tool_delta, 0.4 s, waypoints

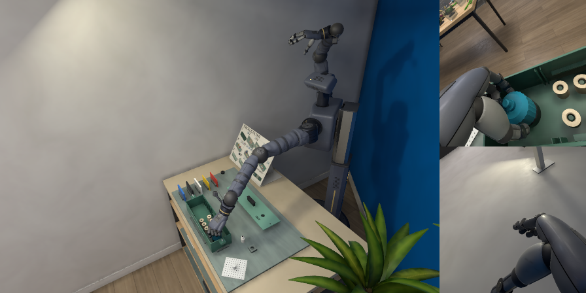R 425 393 1631, -62 73 28, -78 -60 -16, 96, tips 15 -12 123, 21 106 124, 4 106 125, -13 107 122, -28 104 102. L -131 1143 949, -4 100 6, 74 -1 67, 38, tips 16 -10 124, 15 -81 125, 6 -44 71, -10 -40 63, -22 -39 57. Base. Camera 1219, -5 53 84, 100 10 0

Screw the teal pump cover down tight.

R500500500501500500500 L499502500512518423501t500500500i500499500m500501501r500500500l500500500 B500500499
